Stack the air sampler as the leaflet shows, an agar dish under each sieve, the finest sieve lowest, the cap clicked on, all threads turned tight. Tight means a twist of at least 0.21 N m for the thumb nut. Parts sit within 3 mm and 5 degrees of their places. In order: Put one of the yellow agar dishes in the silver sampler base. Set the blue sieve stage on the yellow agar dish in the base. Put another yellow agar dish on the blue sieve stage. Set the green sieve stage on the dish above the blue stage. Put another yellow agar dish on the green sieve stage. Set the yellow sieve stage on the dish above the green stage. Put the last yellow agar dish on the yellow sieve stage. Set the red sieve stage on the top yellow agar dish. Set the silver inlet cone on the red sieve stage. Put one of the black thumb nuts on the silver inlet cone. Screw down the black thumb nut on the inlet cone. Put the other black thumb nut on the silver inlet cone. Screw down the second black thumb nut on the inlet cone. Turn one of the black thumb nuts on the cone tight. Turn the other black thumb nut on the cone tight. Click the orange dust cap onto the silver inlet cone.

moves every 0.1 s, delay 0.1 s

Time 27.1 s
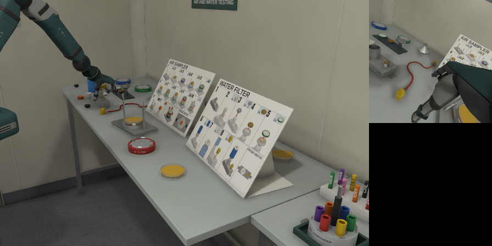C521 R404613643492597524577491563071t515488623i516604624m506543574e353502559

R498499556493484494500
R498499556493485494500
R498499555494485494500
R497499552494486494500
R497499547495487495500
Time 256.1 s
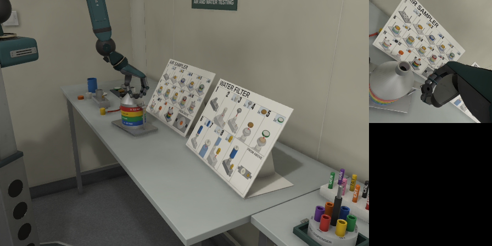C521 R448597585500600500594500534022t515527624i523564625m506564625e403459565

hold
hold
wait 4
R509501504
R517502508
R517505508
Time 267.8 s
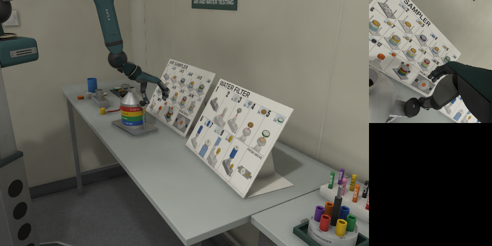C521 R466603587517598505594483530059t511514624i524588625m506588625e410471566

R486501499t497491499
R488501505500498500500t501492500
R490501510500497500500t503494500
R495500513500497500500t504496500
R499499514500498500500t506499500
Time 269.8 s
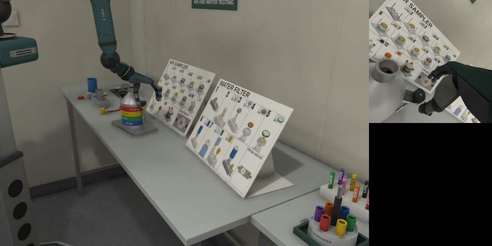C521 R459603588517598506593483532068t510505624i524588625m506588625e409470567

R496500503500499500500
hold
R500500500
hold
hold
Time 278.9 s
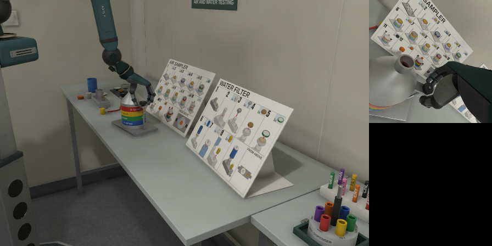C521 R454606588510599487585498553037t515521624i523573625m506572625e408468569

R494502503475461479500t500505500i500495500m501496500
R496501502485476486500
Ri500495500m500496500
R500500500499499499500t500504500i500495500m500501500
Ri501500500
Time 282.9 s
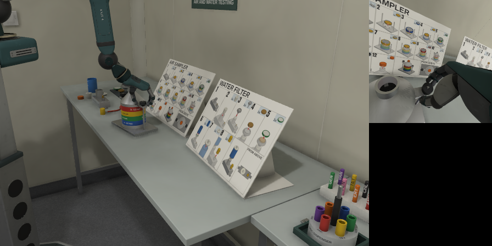C521 R454606587502596529600500494036t515521624i524572625m506572625e410470565

Rm501501500
hold
R500500501498497500500
R500499503486481498500
R500499505473464496500
R499499506468455492500
R497500506468453486500
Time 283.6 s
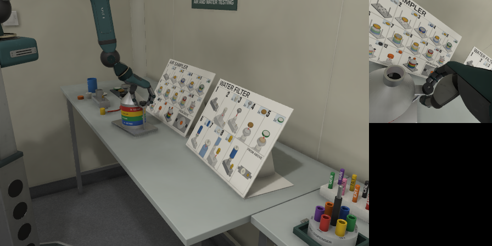C521 R454606587500600503596499529036t515521624i524572625m507573625e408468568

R495501504471455481500
R494502503475461479500t500505500i500497500m500495500
R497501502485476485500
Rt500505500i500497500m500495500
Rt500504500i500497500m499500500
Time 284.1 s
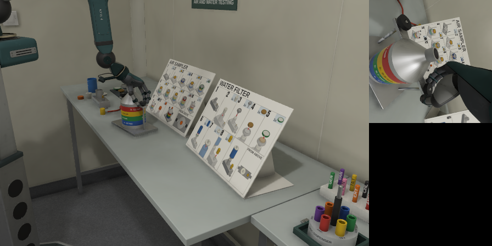C521 R453606588537589473559500581029t515525624i524570625m507569625e408470572

Rt500504500i500497500
Rt500499500i500497500m500501500
R500500500500500500500t501511497i499496499m500493498
Rt502525491i498489497m500487495
Rt504534485i498484495m499483493
Rt504533486
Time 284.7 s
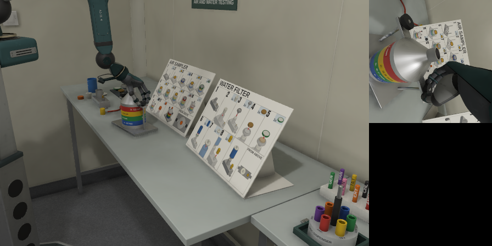C521 R453606588537589473559500581023t515530624i523567625m506567625e408470572

R500499500501501501500t504526490i498487496m499487495
R501499500504507506500
R502499499509514510500t504529488i498486496m500485495
R503498499512519512500t504533486i498484495m500484494
R503498498513521512500
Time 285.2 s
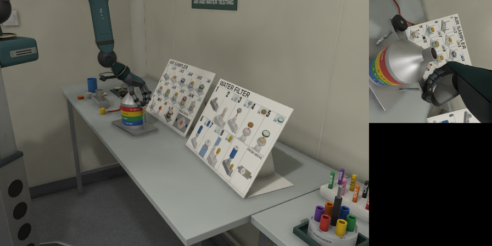C521 R453606588525594477570499572021t515530624i524567625m506567625e407469570

R503499498514523511500t505532486
R503499497514524510500
R502499497515524508500
R502499497516525506500
R501500496517525505500
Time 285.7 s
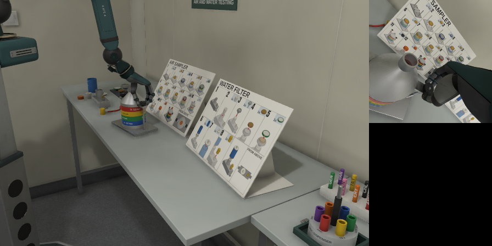C521 R454606588501600498593500537021t514530624i524566625m506567624e408468567

R501500496517524504500
R500500496517524503500
R500500496516521501500
R500500497510513500500
R500500498504505500500
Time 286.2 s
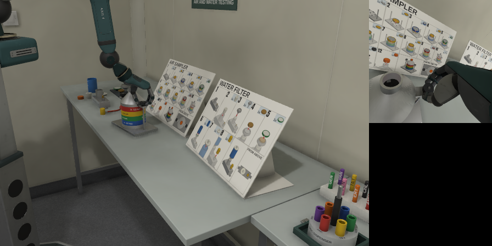C521 R454606588501596527600500497021t513530624i524566625m506567624e410470566

Rt508532486
hold
Rt506525491i498488496m500488496
Rt501509498i499496499m500496499
Rt499499500i500501500m500501500
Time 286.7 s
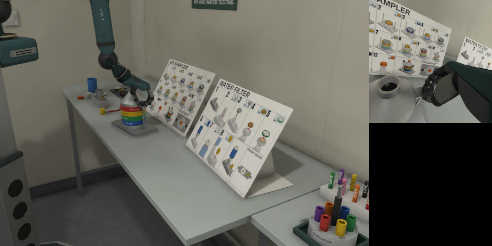C521 R454606587502596529600500495021t514530624i525566625m506566624e410470566

Rt499497500i500503500m500503500
Rt499496499i500505500m500505500
Rt500493500i499507500m500507501
Rt501494500i499504500m500503501
Ri500501500
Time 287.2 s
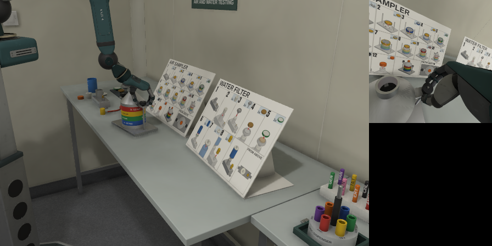C521 R454606587502596529600500495035t513523624i524573625m506573625e410470565

Rt501499500i500499500m501499500
hold
hold
hold
hold
R499500500
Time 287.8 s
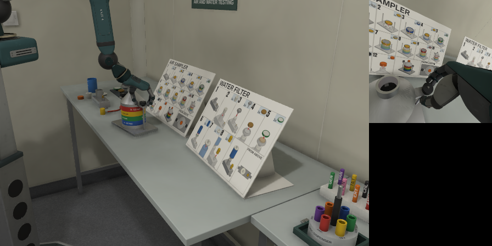C521 R454606587502596529600500495037t514521624i524572625m507573625e410470566

hold
hold
hold
hold
hold
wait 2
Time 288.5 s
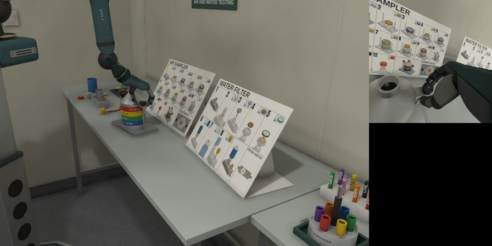C521 R454606587502596529600500495037t514521624i524572625m507573625e410470566

hold
R500500503486482499500
R500499506472463496500
R499499506467454491500
R497500505468452486500
R496501504471455481500
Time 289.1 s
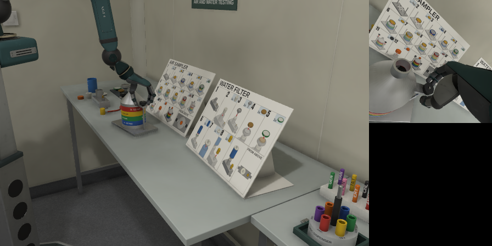C521 R454606588506600492589498546037t514521624i524572625m507573625e408468569

R495502503475461479500t501504500i500496500m500495500
R496501502485477485500
Rt500504500i500496500m500495500
R500500500499499499500t500503500i500496500m500501500
Rt500503500i500495500m500501499
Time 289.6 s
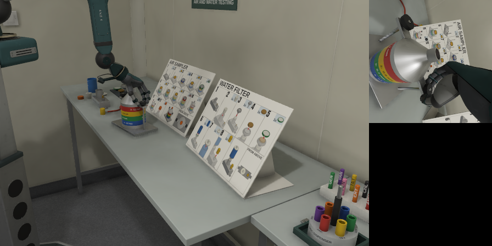C521 R453606588537589473559500581029t515525624i524569625m507569626e408470572

Rt500503501i500501500m500501500
Rt500503500
Rt500504500
Rt500506498i499495499m500497499
Rt502518494i499488497m499490496
Rt503530488i498482495m499484494
Rt504533486i498481494m499484494
Rt503532486
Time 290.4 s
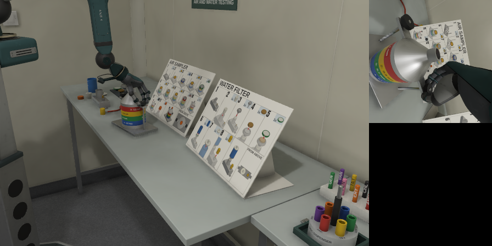C521 R453606588537589473559500581021t516530624i525566625m506567625e408470572

hold
R500500500500501501500t503532486
R501500500504507506500
R503499499509514510500
R503499498511519512500t503530487i497485495m500486494
R504499498513521512500t503525491i497489497m500488496
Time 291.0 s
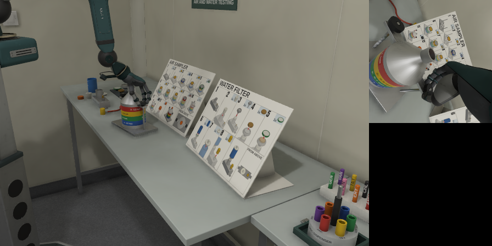C521 R453606588521595478572500569020t514531624i525564625m506568625e407469570

R504499497514523511500t505528489i497487496m500486495
R503499496514524510500t506531486i497485495m499485494
R503499496515524508500t508533485m499484493
R502499495516525507500m498483494
R502499495517525505500t511533486
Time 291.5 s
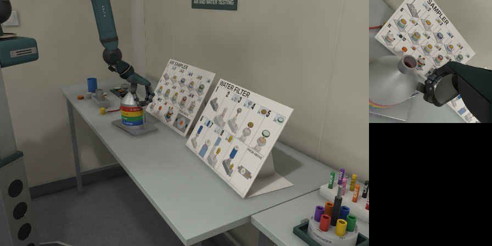C521 R453606588500600501595500532020t509531623i524564625m507568624e408468568

R501500495517525504500t513532486
R501500494517524502500
R500500494516522501500
R500500495510514501500t515532486i497484494
R500500496504506500500
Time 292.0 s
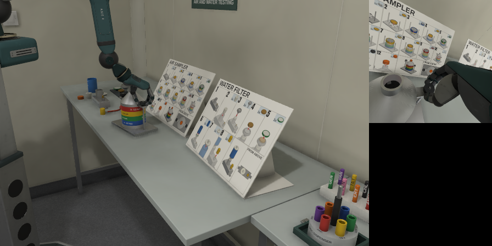C521 R454606588501596528600500496019t509532623i525564625m506568625e409470566

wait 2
Rt512525490i497487495m500487495
Rt504509498i499496499m500495499
Rt500499500i500501500m500501500
Rt500497500i500503500m500503500
Rt500496500i500505500m500505500
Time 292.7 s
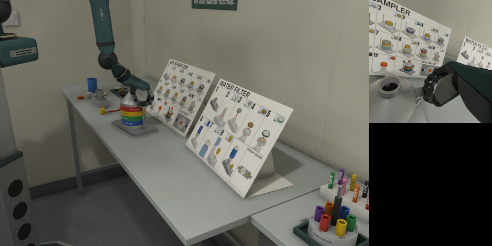C521 R454606588502596529600500494024t509529623i526567626m506570625e410470566

R500500499t503491500i499507499m500508500
Rt504492501i499506500m500503501
Rt504495501i498503500m500498500
Ri498500500
Rt502500500i499499500
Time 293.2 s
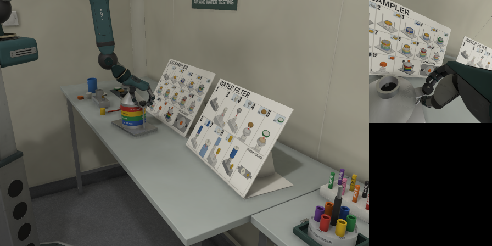C521 R454606587502596529600500494037t514521624i524573625m506573625e410470566

hold
hold
hold
hold
hold
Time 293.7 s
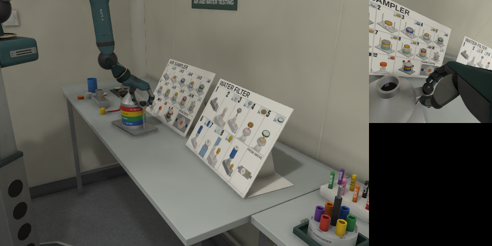C521 R454606587502596529600500494036t515521624i524573625m506572625e410470566

hold
hold
R500500502489486499500
R500500504479472498500
R500499505475465496500
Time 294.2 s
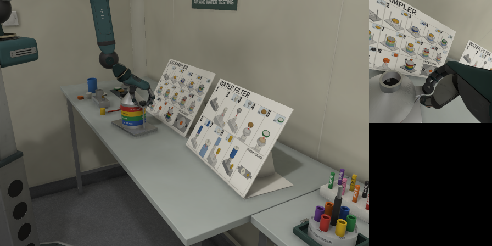C521 R454606587499599514599499514036t515521624i524573625m506572625e409469566

R499499505475464493500
R498500504476464489500
R497501503479467488500t500504500i500495500m500496500
R498501502487479492500
R499500501t500504500i500495500m500496500
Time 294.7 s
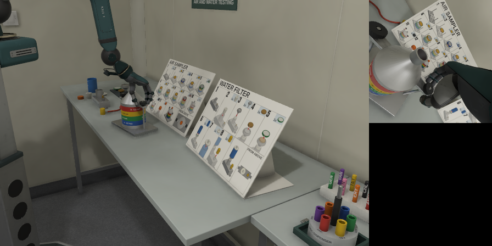C521 R454606588518596480575500566031t515524624i524569625m506570625e407468570

Rt500504500i500495500m500495500
Ri499500500m501500500
Rt500504500
Rt500504500i500501500m500501500
Rt500504500
